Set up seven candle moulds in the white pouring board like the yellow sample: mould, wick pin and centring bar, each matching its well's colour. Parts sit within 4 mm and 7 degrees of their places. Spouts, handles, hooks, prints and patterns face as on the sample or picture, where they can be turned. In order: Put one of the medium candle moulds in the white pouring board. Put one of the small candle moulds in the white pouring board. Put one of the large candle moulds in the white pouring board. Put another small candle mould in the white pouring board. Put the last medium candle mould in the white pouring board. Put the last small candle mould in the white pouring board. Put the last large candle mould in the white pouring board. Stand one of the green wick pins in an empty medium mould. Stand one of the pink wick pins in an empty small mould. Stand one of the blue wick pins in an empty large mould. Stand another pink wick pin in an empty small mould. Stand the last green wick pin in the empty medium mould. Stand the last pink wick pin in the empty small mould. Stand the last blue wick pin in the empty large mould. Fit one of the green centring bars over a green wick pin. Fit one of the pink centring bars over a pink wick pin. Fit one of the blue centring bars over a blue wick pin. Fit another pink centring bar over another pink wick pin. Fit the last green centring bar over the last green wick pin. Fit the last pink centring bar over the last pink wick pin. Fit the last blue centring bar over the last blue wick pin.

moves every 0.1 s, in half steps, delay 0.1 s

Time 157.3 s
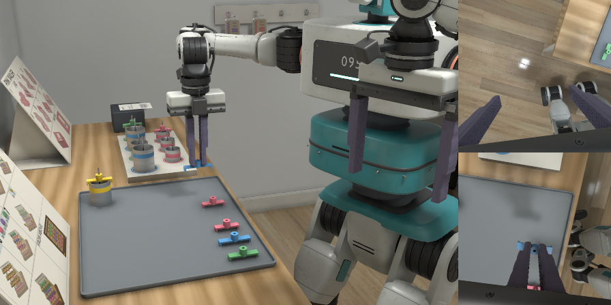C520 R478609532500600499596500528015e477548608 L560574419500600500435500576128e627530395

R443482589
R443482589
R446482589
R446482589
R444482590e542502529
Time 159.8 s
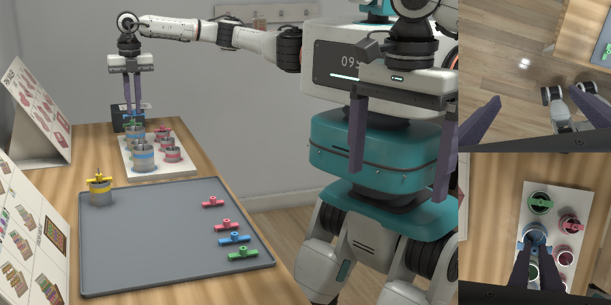C520 R426605618500600500596500527015e500546629 L560574419500600500435500576128e627530395

R500530500
R500532500
R500528500
R500522500500500500517
R501514499
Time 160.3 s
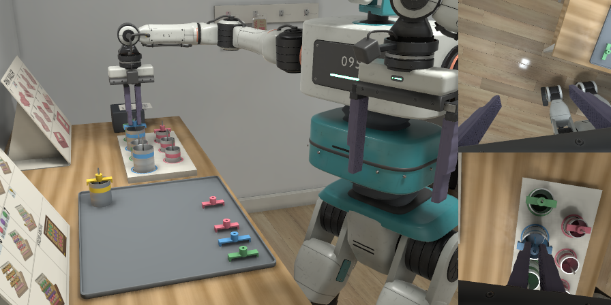C520 R427613618500600500596500527015e501546629 L560574419500600500435500576128e627530395

hold
hold
R500502500
hold
hold
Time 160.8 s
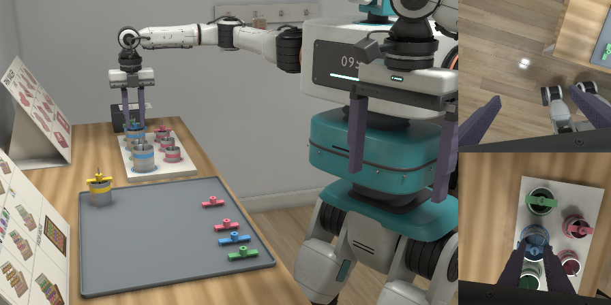C520 R427614618500600500596500527032e501546629 L560574419500600500435500576128e627530395

hold
hold
R499484499
R502468496
R514462479
R529464458
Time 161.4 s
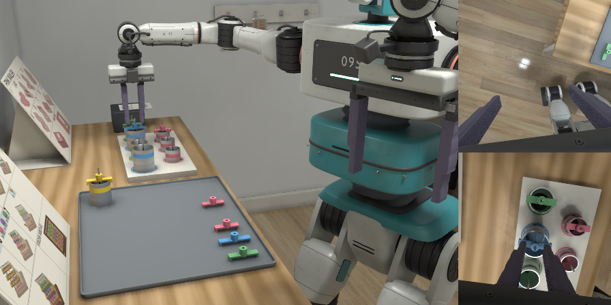C520 R428608616500600500596500527032e502545630 L560574419500600500435500576128e627530395

R545476436e519504512
R555490418e521506511
R559502410e516504509
R563510408e510502505
R562514407
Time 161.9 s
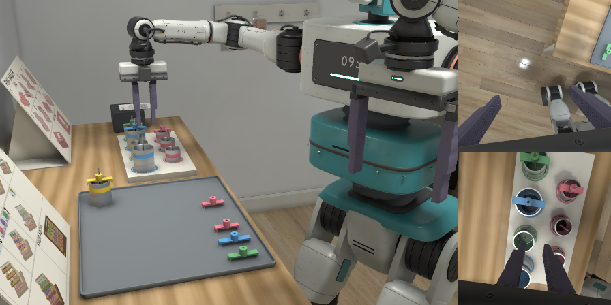C520 R442606595499600501596500528032e506546632 L560574419500600500435500576128e627530395

R561516410
R561516410
R562516407
R562516407
R560514408
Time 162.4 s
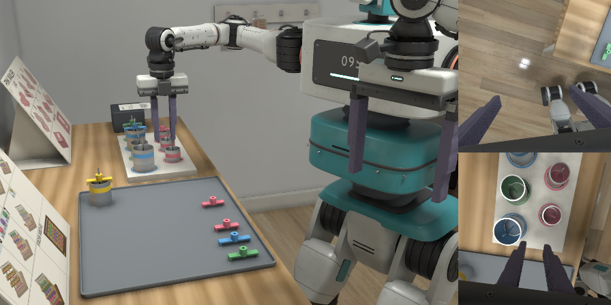C520 R456610572500600501596500527032e504545631 L560574419500600500435500576128e627530395

R560514408
R560516408
R560516408
R559516410
R560518411
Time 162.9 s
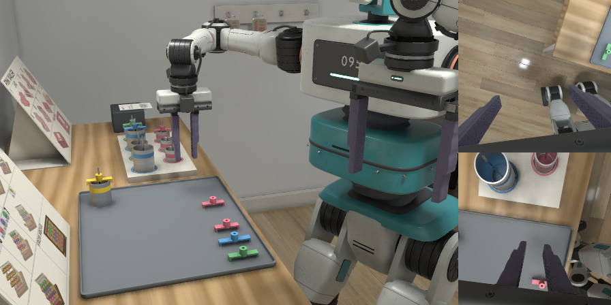C520 R474614545500600501596500528032e486547618 L560574419500600500435500576128e627530395

R560522411e432510421 Le500500500
R556526415
R548528425
R535532449
R520528471
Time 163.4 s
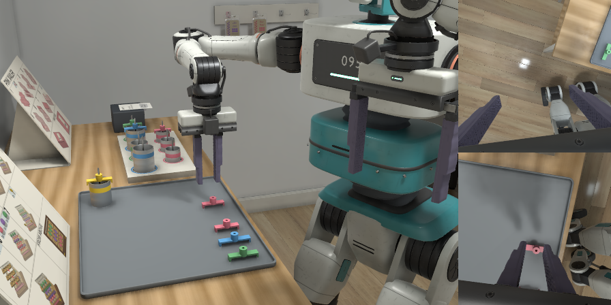C520 R487622524500600501596500527032e470551596 L560574418500600500435500576128e627530395

R509518489
hold
R500500500
hold
R500500500
R499508501
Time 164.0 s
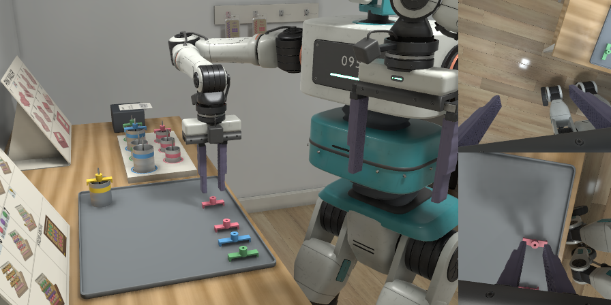C520 R489624522500600500596500527032e469552595 L560574419500600500435500576128e627530395

R499518501
R500524500
R500528500
R500524500
R500516500
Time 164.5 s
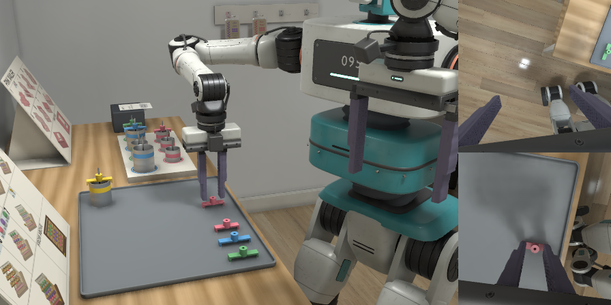C520 R488630523500600500596500527032e469554595 L560574419500600500435500576128e627530395

R500508500
hold
hold
R500500500500500500476
hold
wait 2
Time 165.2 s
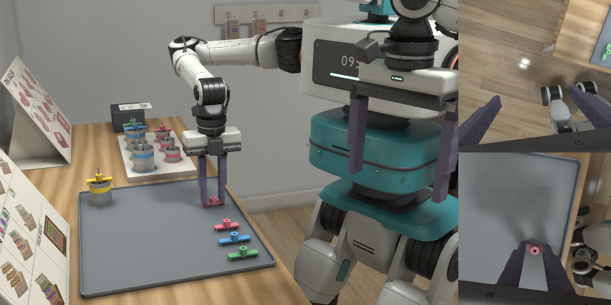C520 R488631523500600500596500527015e470555595 L560574419500600500435500576128e627530395

hold
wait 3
R500484500
R498464504
R492446518
R484436536
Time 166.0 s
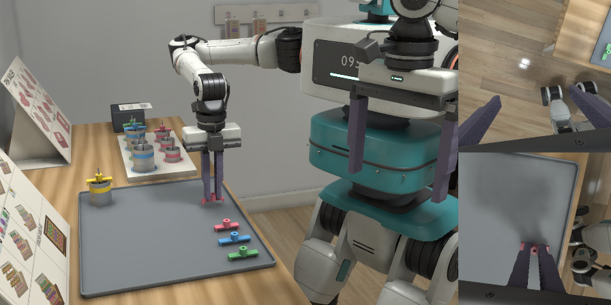C520 R488627523500600500596500527015e470553595 L560574418500600500435500576128e627530395

R476438560
R467450580
R462464593
R459474596
R458480597
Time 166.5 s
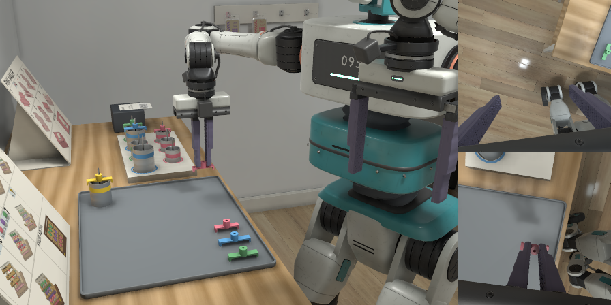C520 R480612543500600499596500527015e488546620 L560574419500600500435500576128e627530395

R457484598e586498565
R458486600e583504554
R459488598e576504542
R458488597e568500533
R458488597e558502526
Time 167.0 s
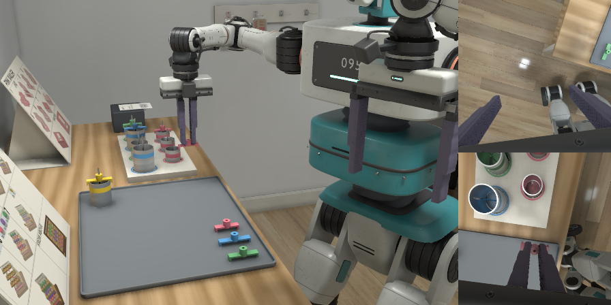C520 R469608570501600499596500527015e511546634 L560574419500600500435500576128e627530395

R458488597
R458488600
R458490600
R458492597e522502507
R460500593e514504504
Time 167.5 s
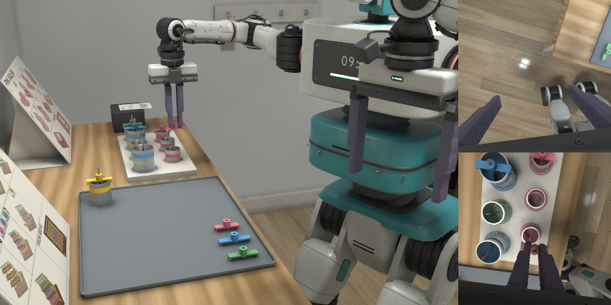C520 R458605597501600499596500527015e521546637 L560574419500600500435500576128e627530395

R464508583e507500502
R474514558e504500502
R484518533
R492514515
hold
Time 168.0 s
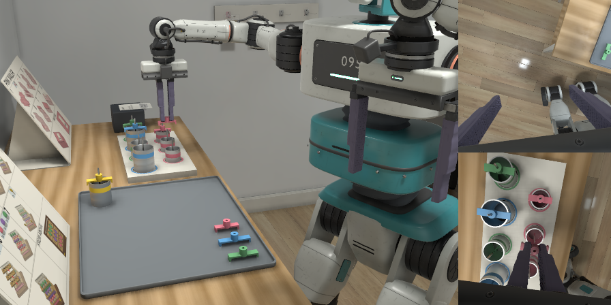C520 R452608613500600500596500527015e522546638 L560574419500600500435500576128e627530395

hold
hold
R501514499
R500526500
R500530500
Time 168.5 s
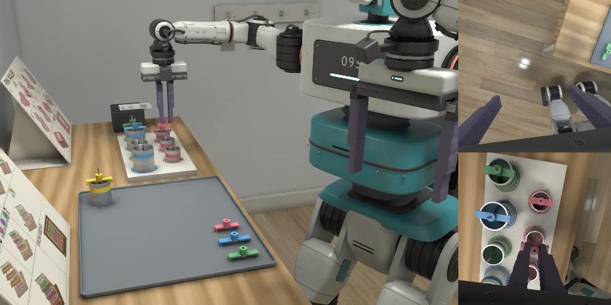C520 R452610613500600500596500527015e522546638 L560574419500600500435500576128e627530395

R500528500
R500530500
R500532500
R499530499e499506501
R500524500500500500517e499508501
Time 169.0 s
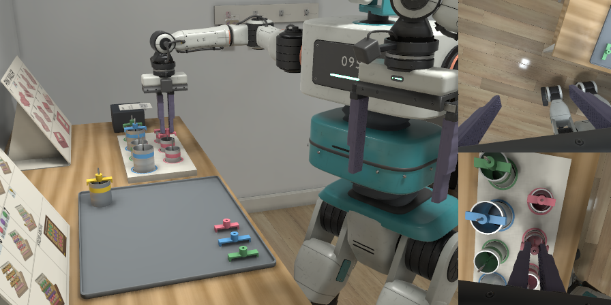C520 R452618614500600500596500527015e522547638 L560574419500600500435500576128e627530395

R500512500
hold
hold
hold
hold
R500484500
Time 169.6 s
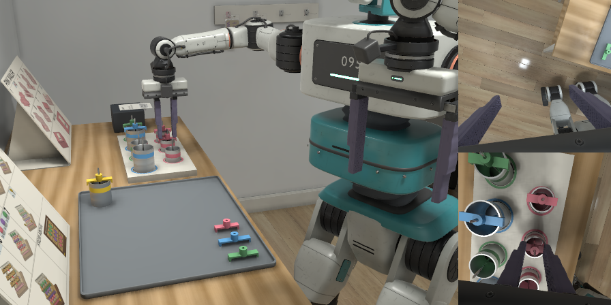C520 R451621614500600500596500527032e522547638 L560574419500600500435500576128e627530395

R502466496
R507450483
R513444464
R525454438e493502498
R533470414e486506496
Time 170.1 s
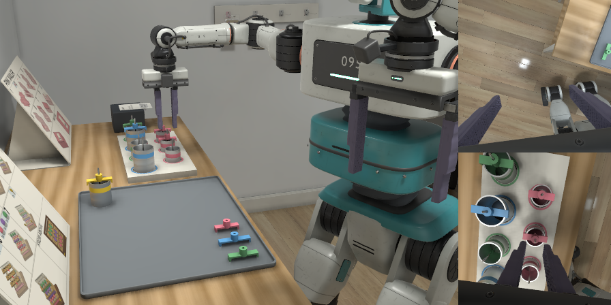C520 R453611610500600500596500527032e522546638 L560574419500600500435500576128e627530395

R536486403e479502495
R538496399e469502493
R538506399
R537510400
R538512399
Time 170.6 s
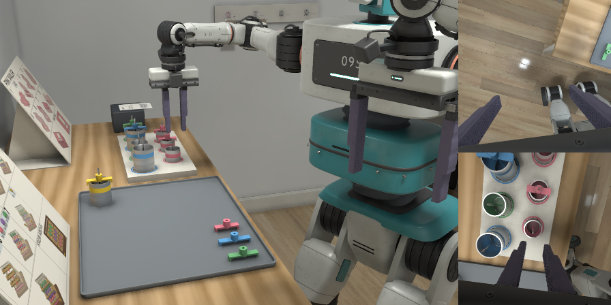C520 R462607584500600501596500527032e515547636 L560574419500600500435500576128e627530395

R538512399
R538512399
R538510401
R538510401
R537512400
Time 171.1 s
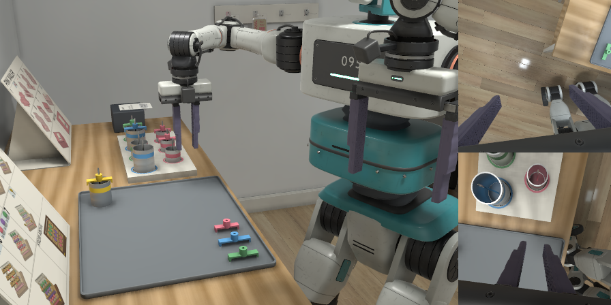C520 R473611554500600501596500527032e492546623 L560574419500600500435500576128e627530395

R538512399
R538512399
R537510400e426504400
R537510400e436502393
R538510399e445502388
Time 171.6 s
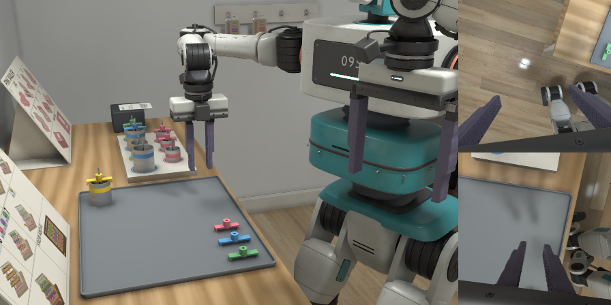C520 R483614526500600501596500527032e470548597 L559574419500600500435500576128e627530395

R539512400
R537510400
R538512399
R538512399
R539512400
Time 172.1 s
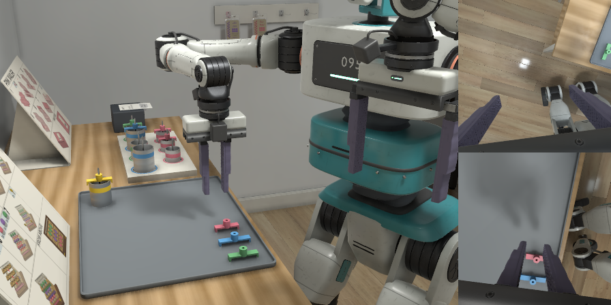C520 R493617498500600501596499527032e462551563 L560574419500600500435500576128e627531395

R538512401
R538514401
R533516405
R531518415
R523518439
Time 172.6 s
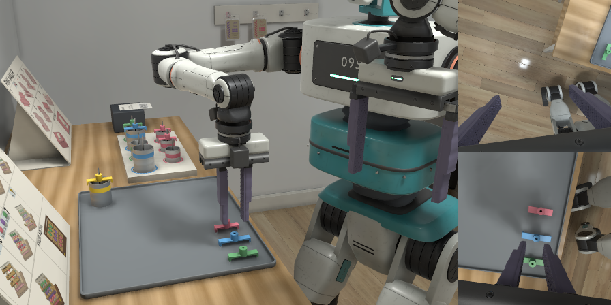C520 R502620474500600501596499527032e466553539 L560574418500600500435500576128e627531395

R513518461
R505510482
hold
R500500500
hold
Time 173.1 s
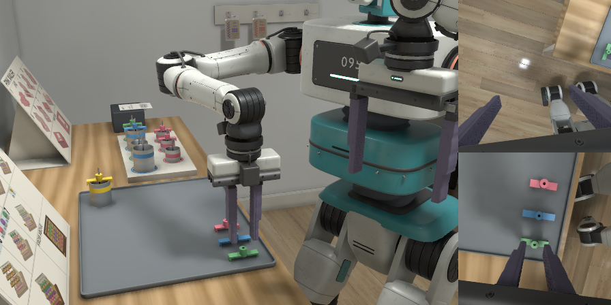C520 R505624465500600501596500527032e469555530 L560574419500600500435500576128e627531395

hold
R499508501
R499518501
R499526501
R500530500
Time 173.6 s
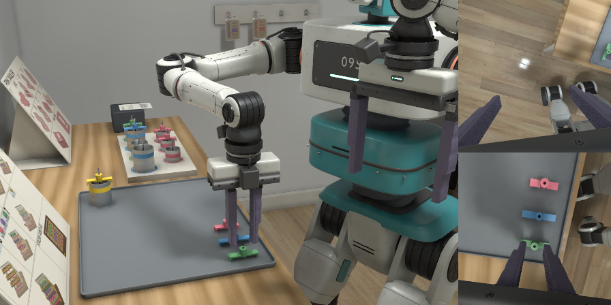C520 R505627465500600500596500527032e469557531 L560574419500600500435500576128e627531395

R500526500
R500516500
R500508500
hold
hold
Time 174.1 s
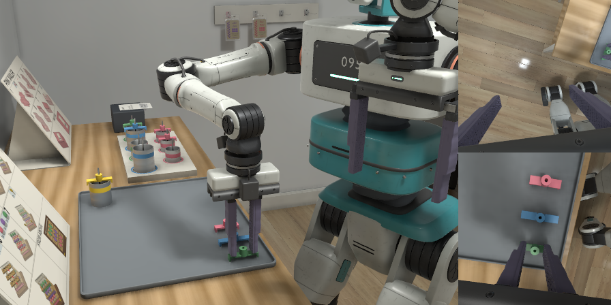C520 R505631465500600500596500527032e470559531 L560574419500600500435500576128e627531395

R500498500500500500476
hold
hold
hold
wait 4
R500486500
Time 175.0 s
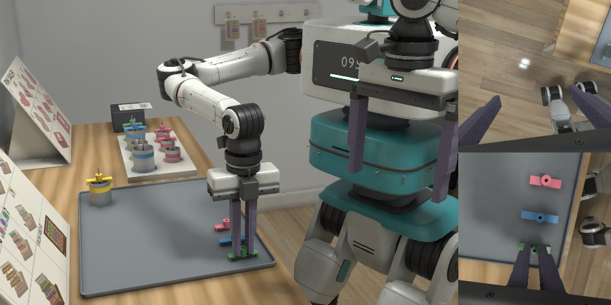C520 R505631465500600500596500527015e470559531 L560574419500600500435500576128e627531395

R499466501
R494444511
R486430526
R472434549500500500500e476460554
R461448570
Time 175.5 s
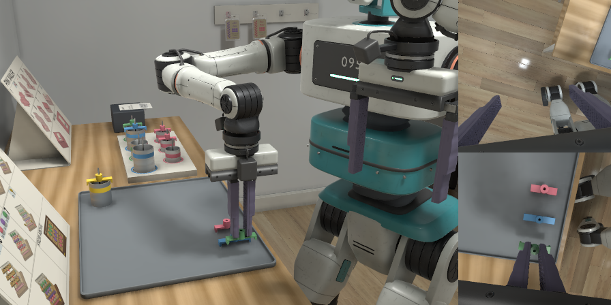C520 R503618469500600500596500527015e466551537 L560574418500600500435500576128e627530395

R453464582
R448480589
R448486592
R448488592
R447488593
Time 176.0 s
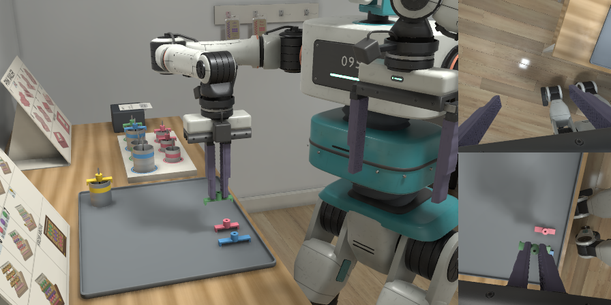C520 R491611490500600499596500527015e462548559 L560574419500600500435500576128e627530395

R447488593
R448486592
R448488592
R447488591
R447488591
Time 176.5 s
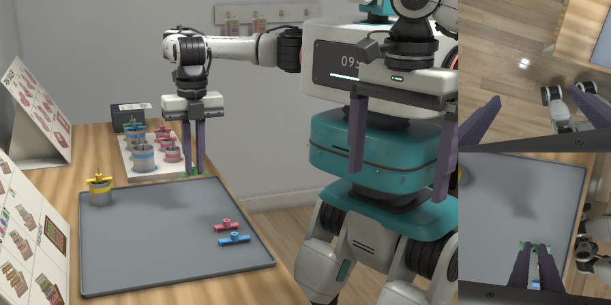C520 R476607518500600499596500527015e469548595 L560574419500600500435500576128e627530395

R448486592
R447486593
R447486593
R447486591
R447488591
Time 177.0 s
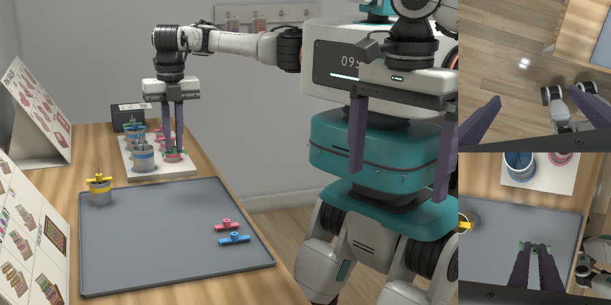C520 R462603543500600499596500527015e484547616 L560574419500600500435500576128e627530395

R447488591
R448486592
R448486592e537504532
R448488592e530506524
R447488591e523504520
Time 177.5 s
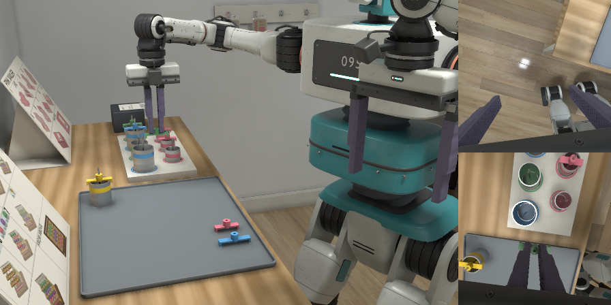C520 R448600569501600499596500527015e496547626 L560574419500600500435500576128e627531395

R446488592e521500514
R447494591e514500509
R455510581e508502506
R462524566
R477532540
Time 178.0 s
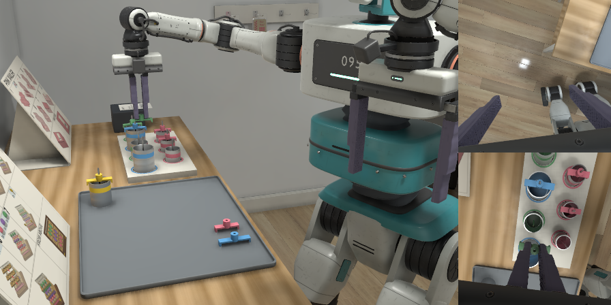C520 R435599592501600499596500527015e499547628 L560574419500600500435500576128e627531395

R489532518
R496520504
hold
R500500500
R500500500
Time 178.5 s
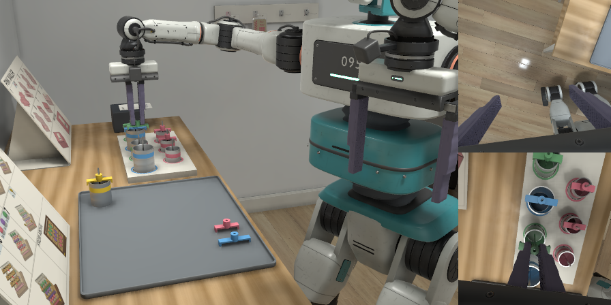C520 R433605596500600500596500527015e500547629 L560574419500600500435500576128e627530395

R500502500
R500512500
R500524500
R500530500
R500528500
R500530500
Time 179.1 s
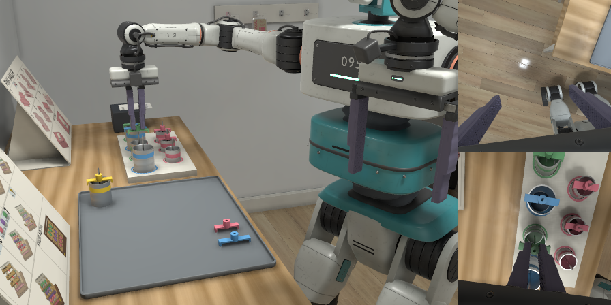C520 R433609596500600500596500527015e500547629 L560574419500600500435500576128e627530395

R500532500
R500528500
R500522500500500500517
R500512500
R500504500
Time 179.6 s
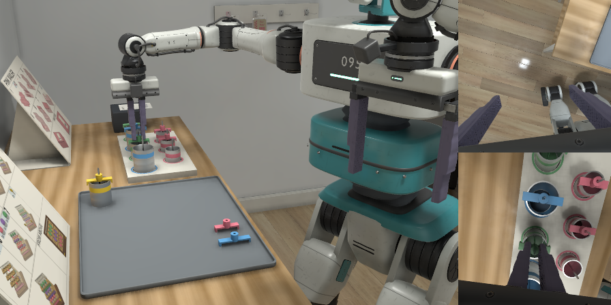C520 R433617596500600500596500527015e500546629 L560574419500600500435500576128e627530395

hold
hold
hold
hold
hold
R500482500
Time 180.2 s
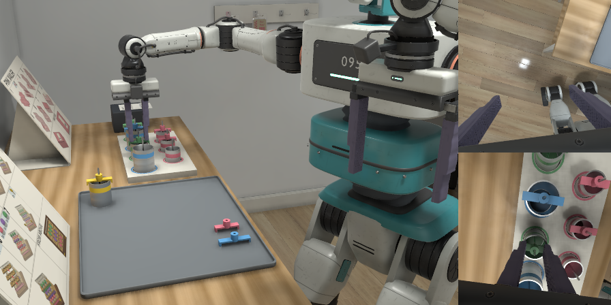C520 R433617596500600500596500527032e500546629 L560574419500600500435500576128e627530395

R501464499
R505446490
R513436478
R529446455e496506501
R545464433e495508497
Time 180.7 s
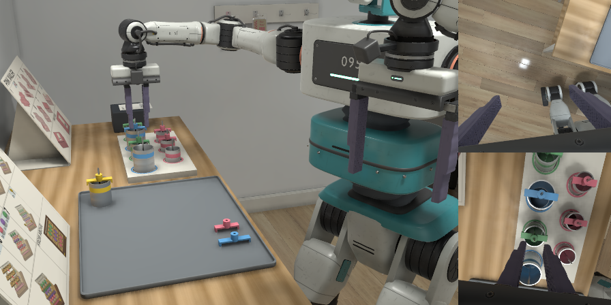C520 R436604591500600500596500527032e500546629 L560574419500600500435500576128e627530395

R554484417
R559498410
R560508406
R560516406
R559518407
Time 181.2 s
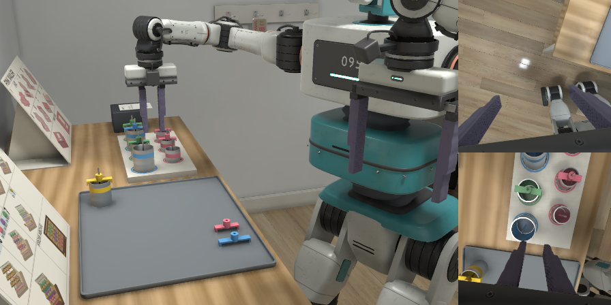C520 R451603567500600501596500527032e496546626 L560574419500600500435500576128e627530395

R559518407
R560520408
R560520408
R559518407
R559518407e440502433
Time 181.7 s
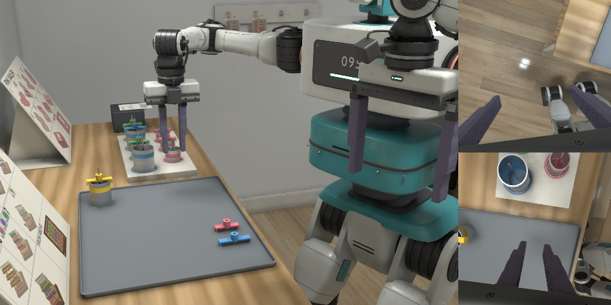C520 R465608544500600501596500528032e485547618 L560574419500600500435500576128e627530395

R559518410e443500425 Le499504499
R559518410e445502415
R559518407e447506402
R559520407
R557522408
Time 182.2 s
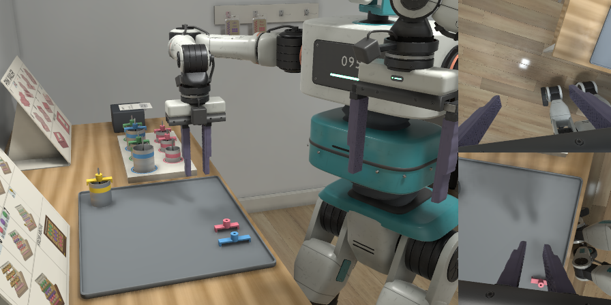C520 R481613518500600501596500528032e469548595 L560574419500600500435500576128e627531395

R557524411
R556528415
R549534423
R533534447
R518530473
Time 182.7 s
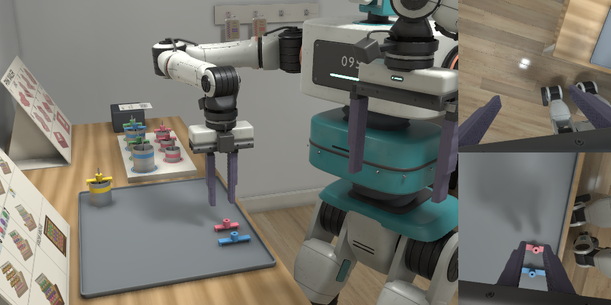C520 R496622495500600501596500527032e462554561 L560574418500600500435500576128e627531395

R506516489
R502504496
R500500500
hold
hold
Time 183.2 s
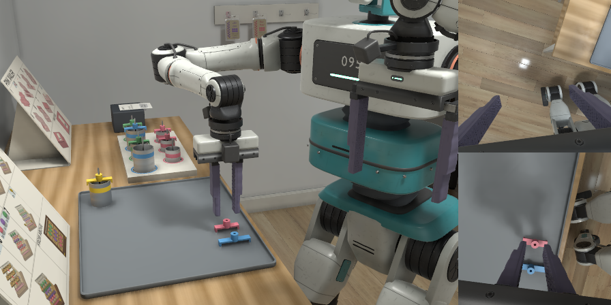C520 R497624493500600500596500527032e462555560 L560574419500600500435500576128e627531395

hold
R500508500
R501518501
R501526501e500506503
R500528500e500506503
R500524500
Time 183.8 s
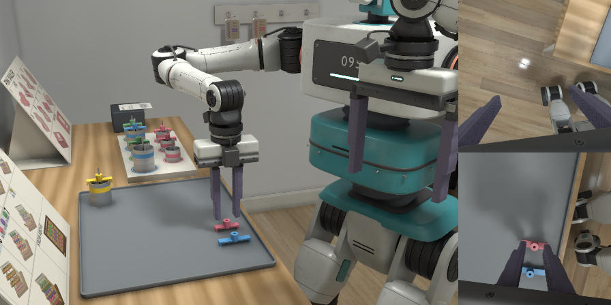C520 R497628494500600500596500527032e463556560 L560574419500600500435500576128e627531395

R500516500
R500508500
hold
hold
R500498500500500500476
hold
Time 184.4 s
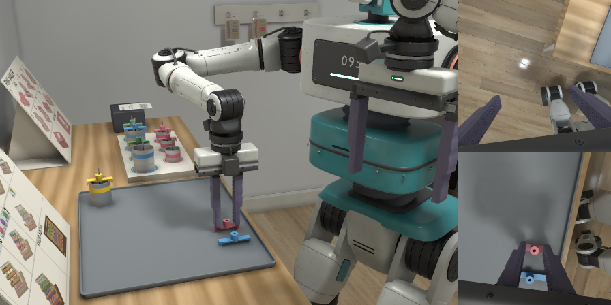C520 R497631494500600500596500527032e463558560 L560574419500600500435500576128e627531395

hold
hold
hold
hold
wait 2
R499486501
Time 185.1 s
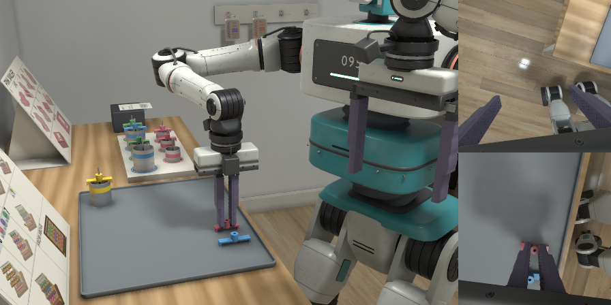C520 R497631494500600500596500527015e463557560 L560574419500600500435500576128e627531395

R497470508
R489462529
R479464551
R466468576
R462472593
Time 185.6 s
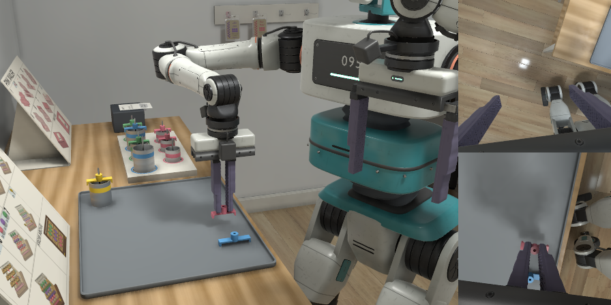C520 R494623502500600500596500528015e463553574 L560574418500600500435500576128e627531395

R461476600
R459478601
R458480600
R458482600
R456482601
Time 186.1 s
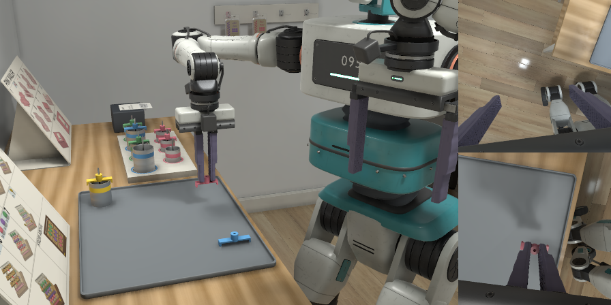C520 R483616529500600499596500528015e476549607 L560574419500600500435500576128e627531395

R458482603
R459482601
R458482600e583496571
R456482601e580502560
R458482603e577502547
